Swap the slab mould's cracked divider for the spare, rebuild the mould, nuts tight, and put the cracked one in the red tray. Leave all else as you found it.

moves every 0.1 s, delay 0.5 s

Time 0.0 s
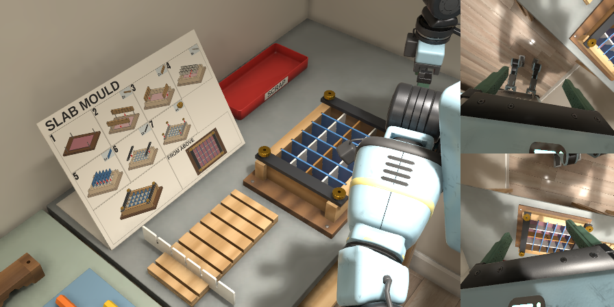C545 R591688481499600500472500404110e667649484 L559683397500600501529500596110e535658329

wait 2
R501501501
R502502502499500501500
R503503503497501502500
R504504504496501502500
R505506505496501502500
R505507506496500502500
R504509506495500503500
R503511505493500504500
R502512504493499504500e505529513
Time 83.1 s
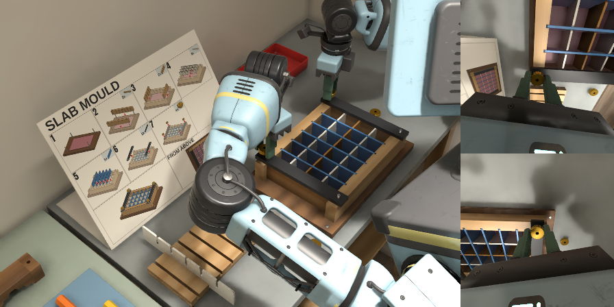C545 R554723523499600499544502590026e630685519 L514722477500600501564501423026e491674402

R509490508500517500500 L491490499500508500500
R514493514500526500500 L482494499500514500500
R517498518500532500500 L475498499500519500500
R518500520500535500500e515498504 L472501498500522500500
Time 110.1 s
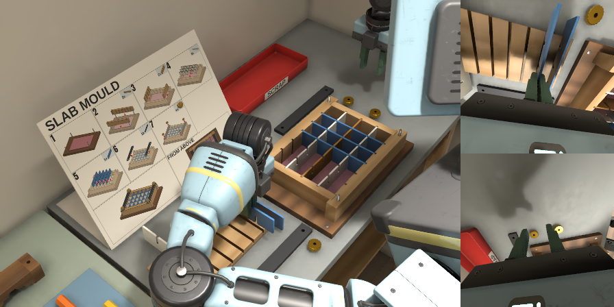C545 R583723547498600499576500434036e656683523 L503732442500600500565499576003e476688370

L500507500
L500506500e500498499
L500504500e500497499
Le500500500
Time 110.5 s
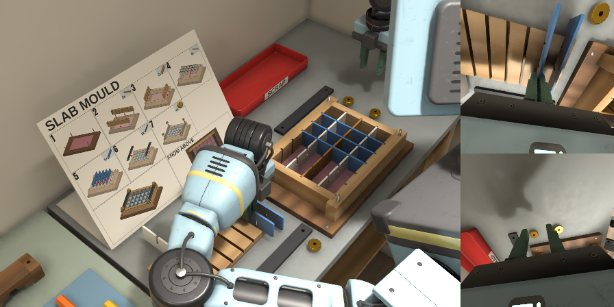C545 R583723547498600499576500434036e656683523 L503735442500600500565500576003e476690370

hold
hold
hold
L500501500500500500514
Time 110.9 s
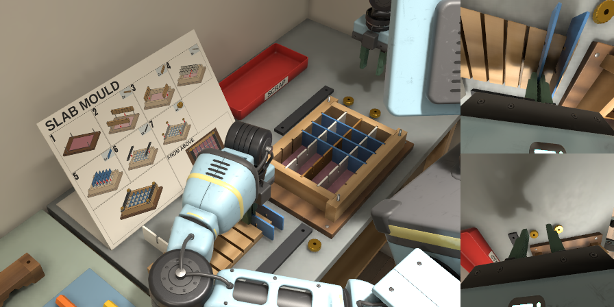C545 R583722547498600499576501434036e656683523 L503738442500600500565500576003e476690370

hold
hold
hold
hold
L500496500
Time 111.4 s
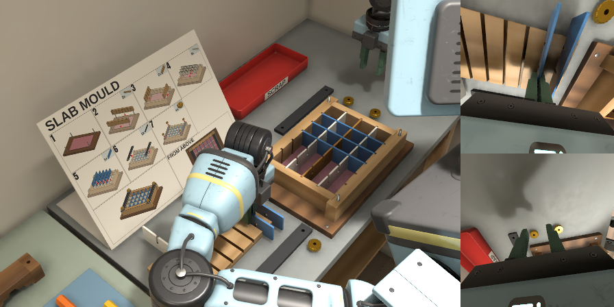C545 R583723547498600499576501434036e656683523 L503738442500600500565500576003e476690370

L500490500
L500482500
L500474500
L502465502
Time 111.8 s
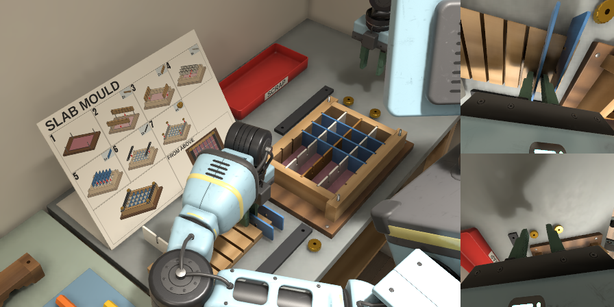C545 R583723547498600499576500434036e656683523 L503738442500600500565500576017e476690370

L506461505
L520473515e507483523
L535487526e510486535
L542496533e514490544
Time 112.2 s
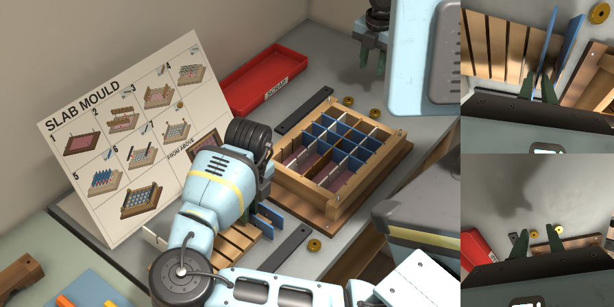C545 R583723547499600499576500434036e656683523 L503734442500600501565500576017e476689370

L542499533e516493543
L543500532e519494543
L543500533e522494542
L543500533e525494541
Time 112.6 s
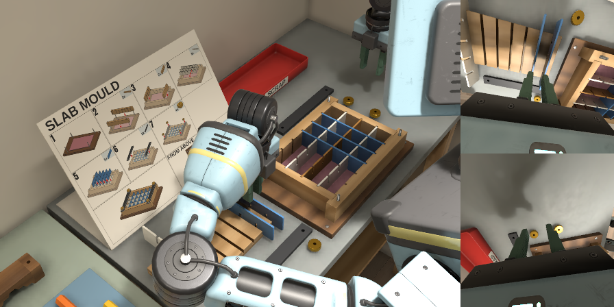C545 R583723547499600499576501434036e656683523 L507720445500600501565500576017e478682375

L542500533e528496540
L542499532e530496537
L541501531501501499500e531497534
L535509527
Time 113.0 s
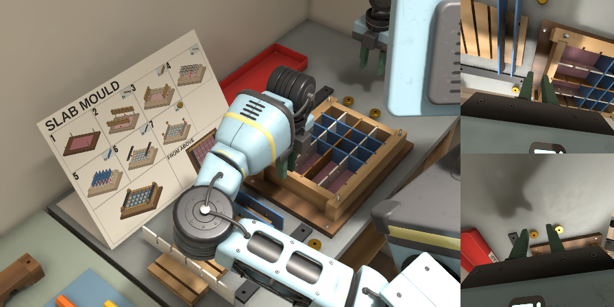C545 R583723547499600499576500434036e656683523 L526718459500600500565500576017e486678394

L527519521
L515526512
L504527504
L500525500
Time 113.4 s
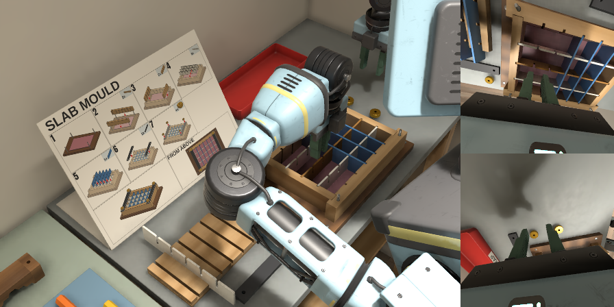C545 R583723547499600499576500434036e656684523 L542719471500600500565500576017e498676412

L500521499
L500512499
hold
L500500500
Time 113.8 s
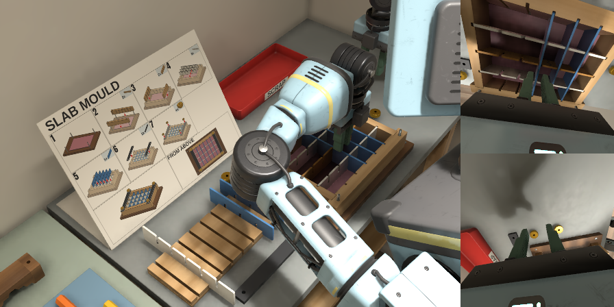C545 R583723547498600499576500434036e656683523 L557725482500600500566499575017e508679422

hold
hold
hold
hold
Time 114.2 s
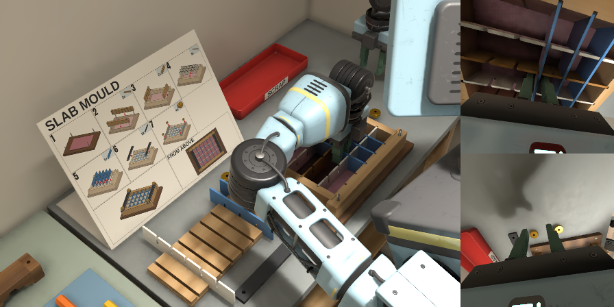C545 R583723547498600499576500434036e656683523 L557734482501600501566499575017e506683422

hold
hold
L500500500500500500483
hold
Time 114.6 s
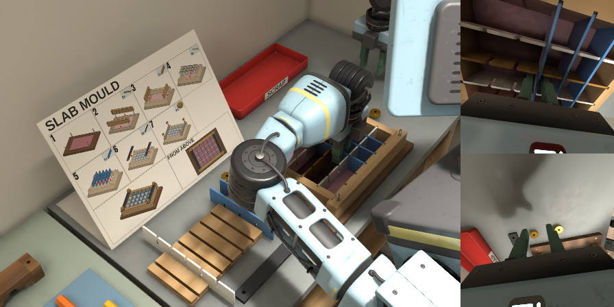C545 R583723547498600499576500434036e656683523 L557734482501600501566499575017e506683422

hold
hold
L500499500
L500495500
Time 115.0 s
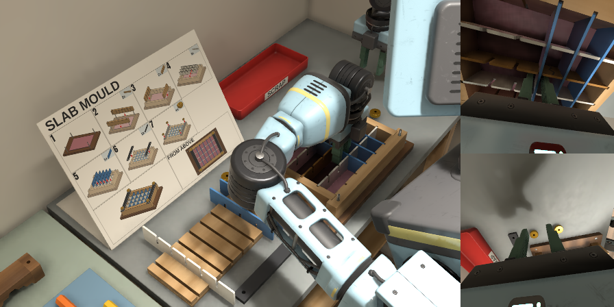C545 R583723547498600499576500434036e656683523 L557734482501600501566499575017e506683422

L500489500
L500482500
L500475500
L500470500
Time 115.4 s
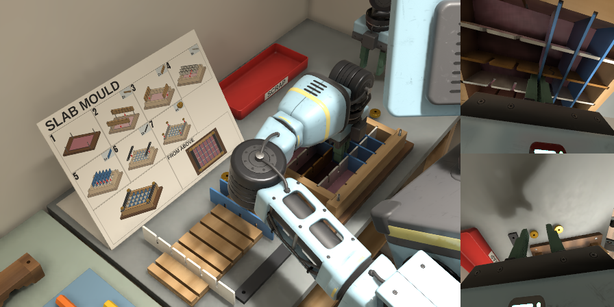C545 R583723547498600499576500434036e656683523 L557734482501600501566499575003e506683422

L499470500
L500475500
L500482500
L500492500
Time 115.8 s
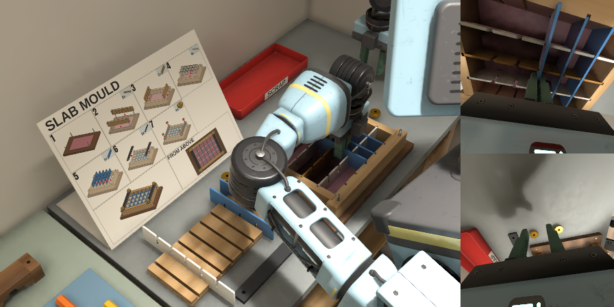C545 R583723547498600499576500434036e656683523 L557731482501600501566499575003e507681422

hold
L500500500
hold
L497500497
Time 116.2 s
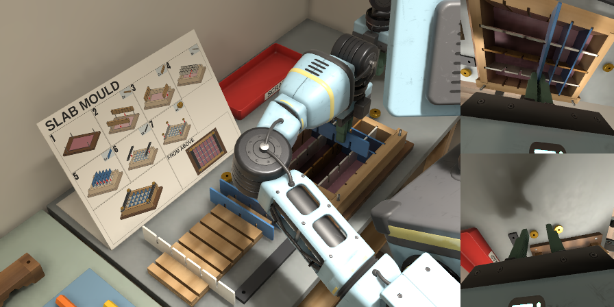C545 R583723547498600499576500434036e656683523 L557717482501600501566499575003e508675421

L489500491
L478500483e480497481
L468500475e471499471
L461500469
L458501466
